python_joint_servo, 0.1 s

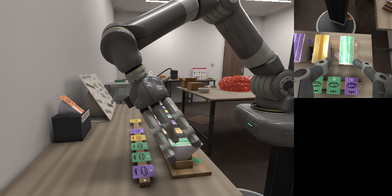R joints -16 37 21 84 -38 108 -105, 465 270 893, -47 -15 -87, -31 95 0, 52, tips 0 -39 176, 30 124 157, 0 37 178, -30 120 161. Torso joints 619. Base. Camera 453 681 1071, 18 -96 -19, -98 -18 -1
arm.servo_j([-0.276, 0.651, 0.370, 1.470, -0.669, 1.881, -1.839])
arm.gripper.move(0.052)
arm.move_thumb(0.000, -0.039, 0.176)
arm.move_index(0.030, 0.124, 0.157)
arm.move_middle(0.000, 0.037, 0.178)
arm.move_ring(-0.030, 0.120, 0.161)
torso.move(0.619)
base.move(0.000, 0.000, 0.000)

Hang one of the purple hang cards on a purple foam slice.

arm.servo_j([-0.227, 0.658, 0.350, 1.420, -0.717, 1.932, -1.932])
arm.gripper.move(0.053)
arm.move_middle(0.000, 0.036, 0.178)
arm.move_ring(-0.030, 0.123, 0.158)
